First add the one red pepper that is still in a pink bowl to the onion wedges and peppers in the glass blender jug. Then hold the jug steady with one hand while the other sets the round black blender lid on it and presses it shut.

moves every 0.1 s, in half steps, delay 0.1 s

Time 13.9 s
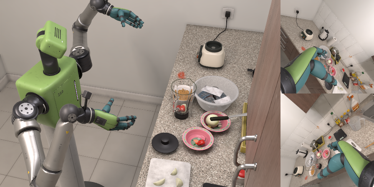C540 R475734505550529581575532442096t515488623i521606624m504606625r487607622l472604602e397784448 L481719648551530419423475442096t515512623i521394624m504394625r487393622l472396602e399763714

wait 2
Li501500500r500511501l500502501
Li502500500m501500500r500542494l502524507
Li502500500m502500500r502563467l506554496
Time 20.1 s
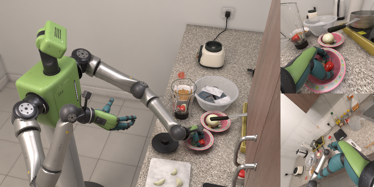C540 R475734505550529581575532442096t515488623i521606624m504606625r487607622l472604602e397784448 L568837553550586493481503402050t515486625i524421625m506420625r490460566l479461560e491790601

Lt500493500i500506500m500506500
Lt500488500i500512500m500512500
Lt500488500i500512500m500512500
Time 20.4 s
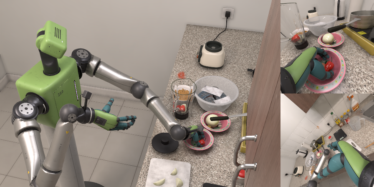C540 R475734505550529581575532442096t515488623i521606624m504606625r487607622l472604602e397784448 L568837553550586493481503402047t515484625i524422625m506422625r490460566l479461560e491790601

Lt500489500i500512500m500512500
Lt500498499i500501499m500501499
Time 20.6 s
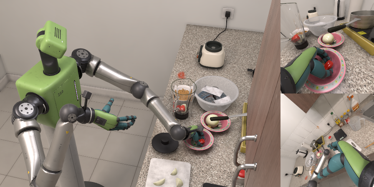C540 R475734505550529581575532442096t515488623i521606624m504606625r487607622l472604602e397784448 L568837553550586493481503402030t515476625i524431625m506431625r490460566l479461560e491790601

Lt501487496i499505498m500504497r500500498l500500498
L500502500t503476492i498509497m500508496r500500497l501500497
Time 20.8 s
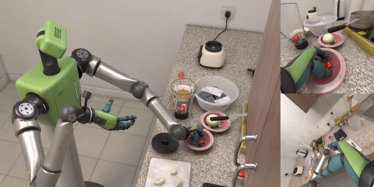C540 R475734505550529581575532442096t515488623i521606624m504606625r487607622l472604602e397784448 L568837554550586493481503402028t515476625i524433626m506433626r490460566l479461560e491790601

Lt503473491i498512497m500511496
L498494500t503474491i498515496m500514495r500500497l501499497
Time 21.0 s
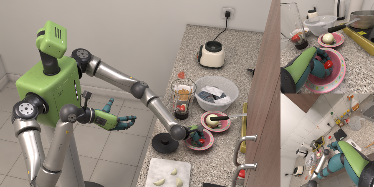C540 R475734505550529581575532442096t515488623i521606624m504606625r487607622l472604602e397784448 L568837554550586493481503402026t515473624i524432625m506432625r490460564l479461558e491790601

L494484501r500500497
L487464502t503477492i498516495m499515494l500500498e511484518
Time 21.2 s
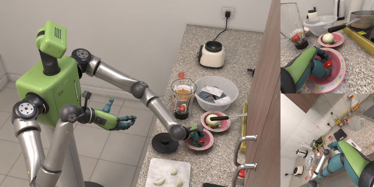C540 R475734505550529581575532442096t515488623i521606624m504606625r487607622l472604602e397784448 L568837553550586493481503402024t515471623i524432625m506432625r490460563l479461556e491790601

L479442502r500500497l500500498
L473424505
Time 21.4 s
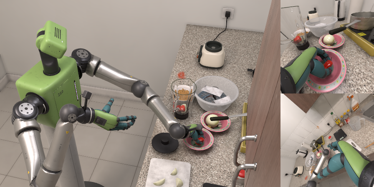C540 R475734505550529581575532442096t515488623i521606624m504606625r487607622l472604602e397784448 L567833554550586493481503402024t515471623i524433625m506433625r490460561l479460555e492789603

L468412507502502502500t503476492i498514496r500499497l500499498
L472404511504506503500
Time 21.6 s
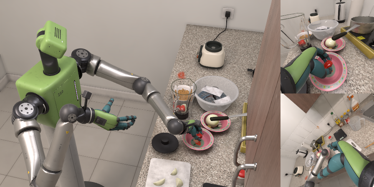C540 R475734505550529581575532442096t515488623i521606624m504606625r487607622l472604602e397784448 L564825554550586493481503402023t515472624i524434625m505433625r490460559l479460554e494786607

L479404517505512505500e523442543
L488406524507520507500r500499498l500499498e525422553
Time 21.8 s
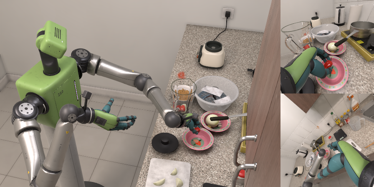C540 R475734505550529581575532442096t515488623i521606624m504606625r487607622l472604602e397784448 L560814555549587493478504402023t515472624i524434625m505433625r490459558l479460553e496783610

L494410534510526510500e520426560
L500418536510530510500e512442561
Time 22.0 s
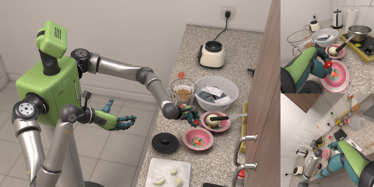C540 R475734505550529581575532442096t515488623i521606624m504606625r487607622l472604602e397784448 L559804558547588491471506404023t515472624i524434625m505433625r490459557l478459552e498775616

L506426538510532510500r499498499
L508436538512532510500
